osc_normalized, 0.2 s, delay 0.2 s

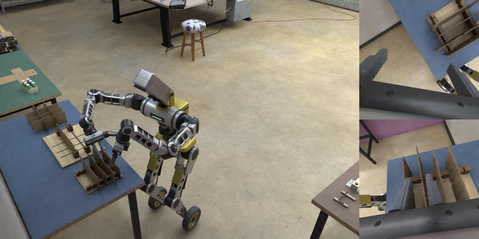R 481 -127 169, 21 77 -60, 97 -26 1, 24. L 561 98 313, 26 -31 -92, -85 -52 -6, 110. Base. Camera 1330 1105 1422, -65 -49 -58, -60 80 -1

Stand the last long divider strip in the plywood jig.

[0.006, -0.001, -0.166, 0.000, 0.000, 0.000, 0.56, 0.000, 0.000, 0.000, 0.000, 0.000, 0.000, -1.00, 0.000, 0.000, 0.000]
